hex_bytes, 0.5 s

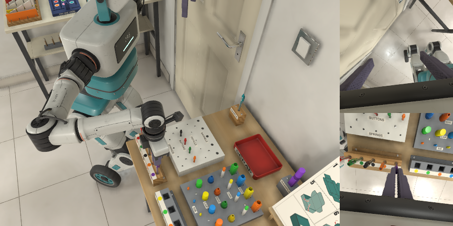R -46 871 482, 0 100 0, 38 0 -93, 6. L 87 704 1181, 0 100 0, -32 0 -95, 128. Base. Camera 988, 0 78 62, 100 0 0

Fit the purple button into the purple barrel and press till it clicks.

7FF800817800800800FF3800800800800800800000800800800
